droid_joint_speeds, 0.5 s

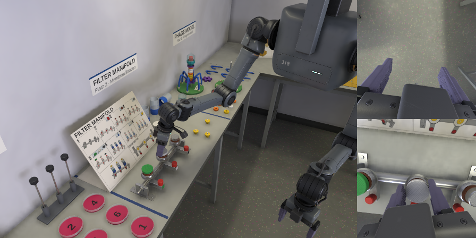R joints 22 8 -3 81 1 -96 51, 579 -318 115, 12 -15 -98, -78 -63 0, 48. L joints 1 1 2 100 6 -101 -8, 438 275 61, 0 0 -100, 0 -100 0, 94. Torso joints 525. Base. Camera 1116 437 904, -54 -63 -56, -76 65 0

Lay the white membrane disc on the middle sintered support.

[-0.01, 0.01, -0.01, 0.01, 0.00, 0.01, 0.00, 0.34, 0.00, 0.00, 0.00, 0.00, 0.00, 0.00, 0.00, 0.00, 0.000, 0.000, 0.000, 0.000]
